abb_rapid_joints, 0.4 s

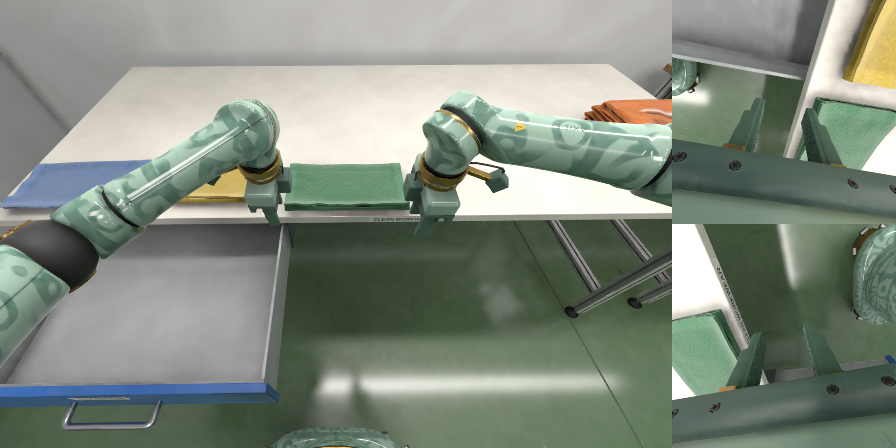R joints 91 38 -91 104 -133 100 125, 496 -158 902, 8 1 -100, -100 -1 -8, 42. L joints 67 24 -60 91 98 -125 8, 541 125 880, 13 0 -99, 99 0 13, 42. Torso joints 293. Base. Head 0 52. Camera 159 0 1321, 62 0 -79, 0 -100 0
T_ROB_R: MoveAbsJ [91.3,38.1,-91.3,104.3,-132.5,100.2,125.4], vmax, fine, tool0;
T_ROB_R: g_MoveTo 42.2;
T_ROB_L: MoveAbsJ [67.4,24.0,-60.3,91.4,98.2,-124.6,8.2], vmax, fine, tool0;
T_ROB_L: g_MoveTo 41.7;
Set_torso [293.1];
Set_base [0.0,0.0,0.0];
Set_head [0.0,52.0];

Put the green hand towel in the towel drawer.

T_ROB_R: MoveAbsJ [89.4,31.4,-91.0,88.4,-133.1,95.2,119.6], vmax, fine, tool0;
T_ROB_L: MoveAbsJ [69.3,17.4,-60.0,82.3,93.9,-121.9,4.0], vmax, fine, tool0;
Set_base [0.0,-0.3,0.0];
Set_head [-0.2,52.0];
